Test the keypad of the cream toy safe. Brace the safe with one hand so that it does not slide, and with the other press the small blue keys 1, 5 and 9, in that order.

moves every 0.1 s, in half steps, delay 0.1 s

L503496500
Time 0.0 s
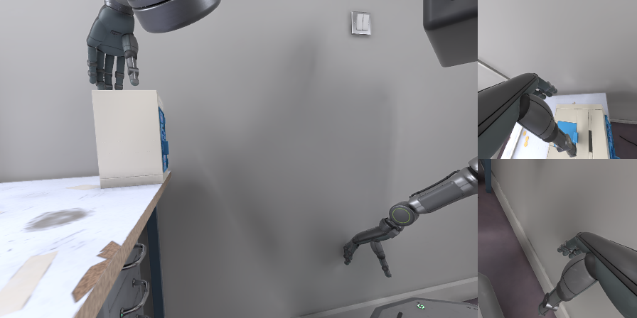C504 R611622462500600500429500571114t518487647i525624648m505625649r485625645l467623622e677511402 L429462401500600500570500429114t518513647i525376648m505376649r485375645l467377622e482453319

R500498500t508504502i500504499m500501500
Rt544531501i502518492m500511498r500505499l500501500
Rt569567484i504534480m500527495r498514495l497505497
Rt561597460i506540471m500541486r496535482l492511492 L503498500
Rt513604444i505529476m501543476r495535480l488519484
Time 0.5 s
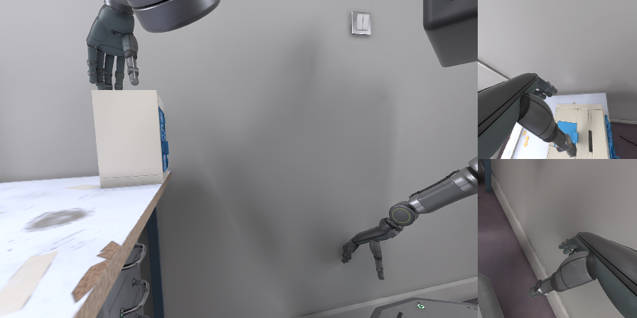C504 R611622462500600500429500571106t561515648i527641641m505637648r485631643l466623622e676511402 L429462401500600500570500429114t518513647i525376648m505376649r485375645l467377622e481453319

Rt479576455m501524484r496529479l489519482
Rt477536479i501506493r497512491l493512489
Rt487510496i501503497m498508493r497509493l496506494
R488490519t496495508i502491508m498482510r498496502l497503496
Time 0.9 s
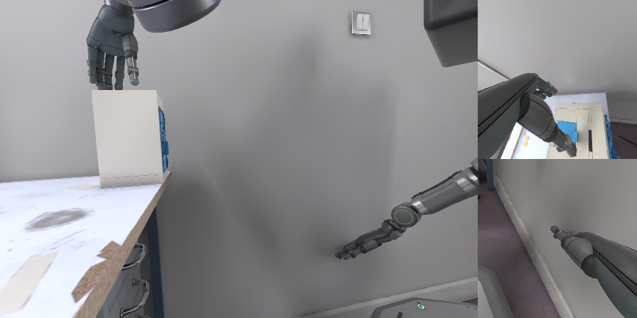C504 R613623459502600498430502571031t573620591i531668619m507669634r483655632l457638611e677511401 L429462401500600500570500429114t518513647i525376648m505376649r485375645l467377622e482453319

Rt490487516i503483514m498415510r502440512l502475512
Rt480479519i503475518m499381468r505395477l510429505
Rt471478514i502477513m501405431r506403437l516411469
Rt478486506i501485507m501462434r504450432l514435444
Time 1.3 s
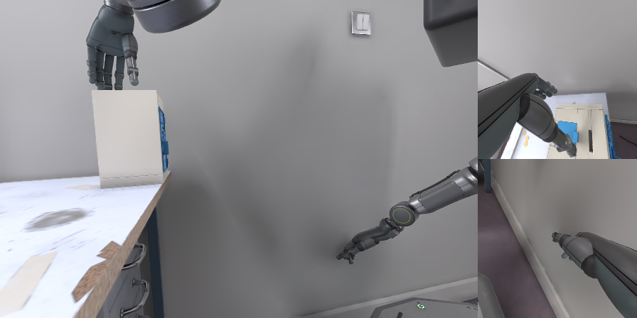C504 R611622462500600500430500571000t561608607i534647637m505586643r484593642l460608624e676511402 L429463401500600500570500429114t518513647i525376648m505376649r485375645l467377622e481453320

Rl509478449
R503498500t498497500i500496501m500501492l504499479
Rr500501494l501501493
Rr500500497 Lt500502500i500497499m500499500
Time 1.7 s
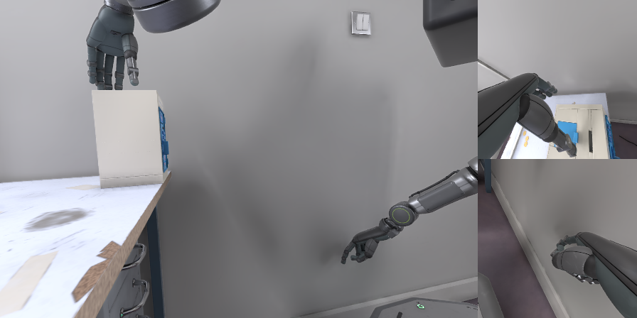C504 R611622462500600500429500571000t539595612i535632644m506548578r488543575l474544568e676511402 L429462401500600500570500429114t518513647i525376648m505376649r485375645l467377622e481453319

Rr500500497 Lt500510496i500488495m500493497r500497499l500499499
Rr500501498l500501499 Lt499519490i500478486m500484490r500488493l499493496
Lt500525483i500475480m500473481r500479486l498484488
Lt501521484m500477481r500478484l498479483
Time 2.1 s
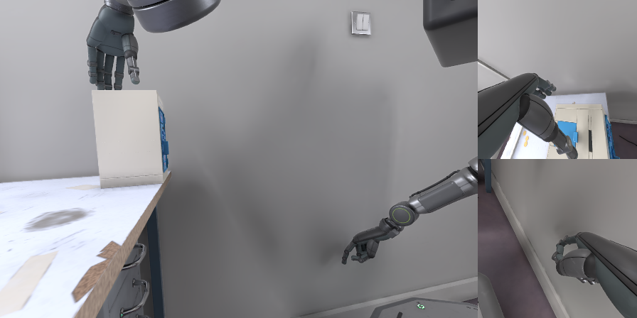C504 R611622462500600500429500571000t539593612i535631644m506548576r488544571l474544565e677511402 L429463401500600500570500429114t518522643i525365644m505369646r485371643l467377623e482453319

Lt500513488i500492491m500486487r500481484l498480482
Lt497505494i500496495m500495494r500490490
Lt499502497r500495494
Ll499496495
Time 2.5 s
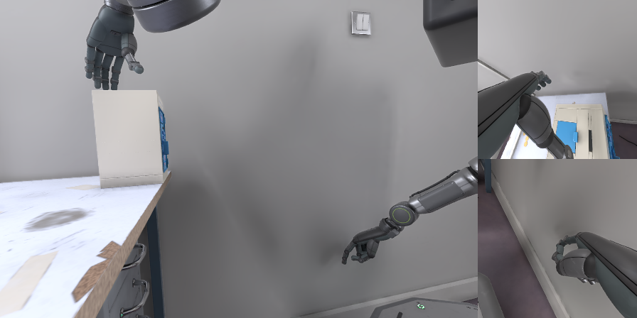C504 R611622462500600500429500571000t539593613i535631644m506548576r488545570l474545565e677511402 L429462401500600500570500429114t517543627i525348627m505346627r485346624l464354603e482453319

R500496500
R500492500e499494502 Le503500502
R500486500e499486502 Le506496502
R500478500e498478503 L503498500e509494502
